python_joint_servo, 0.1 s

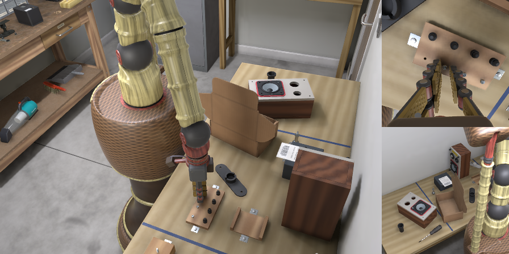R joints 38 12 40 106 0 22 -62, 384 -272 36, -1 0 -100, 42 -91 0, 14. Torso joints 286. Base. Camera 692 -876 935, -35 66 -66, 91 41 -7
arm.servo_j([0.656, 0.208, 0.697, 1.846, -0.007, 0.391, -1.082])
arm.gripper.move(0.014)
torso.move(0.286)
base.move(0.000, 0.000, 0.000)

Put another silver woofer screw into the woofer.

arm.gripper.move(0.000)
